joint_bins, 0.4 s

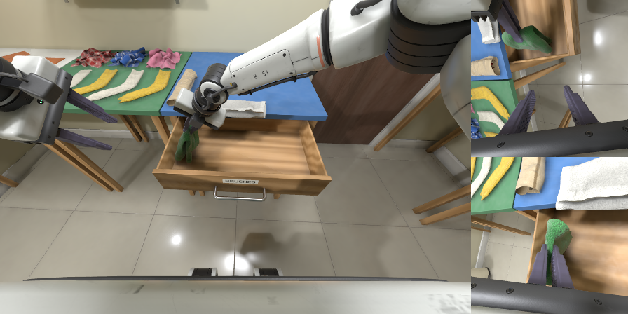R joints 113 -6 -129 76 -67 24 83, 564 162 807, 36 48 -80, -4 -85 -53, 9. L joints 118 78 -99 129 86 -83 -42, 435 316 910, 45 -2 -89, -89 4 -45, 59. Torso joints 219. Base. Head 0 52. Camera 145 0 1181, 62 0 -78, 0 -100 0

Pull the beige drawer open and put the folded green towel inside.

130 136 114 142 127 105 131 11 128 128 128 128 128 128 128 118 128 128 128 128 128 128
